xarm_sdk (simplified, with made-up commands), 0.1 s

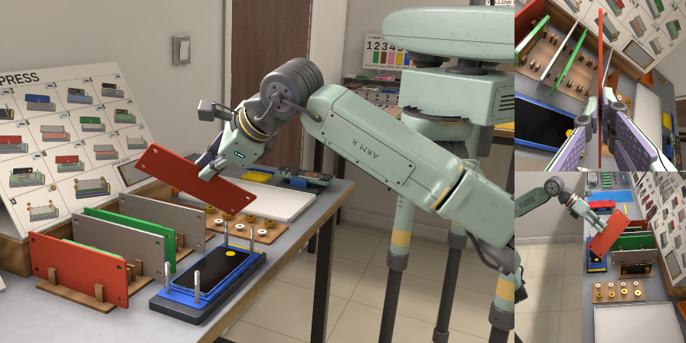R 649 -139 1047, 13 -73 -67, -58 -60 55, 3. Base. Camera 1034 572 1306, -54 -78 -31, -83 56 3
arm.set_servo_cartesian([648.7, -138.8, 1047.0, 140.5, -30.3, -21.3])
arm.set_gripper_position(23)
base.move(0.0, 0.0, 0.0)

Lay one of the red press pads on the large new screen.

arm.set_servo_cartesian([643.3, -116.6, 1034.0, 126.8, -27.7, -8.1])
arm.set_gripper_position(2)
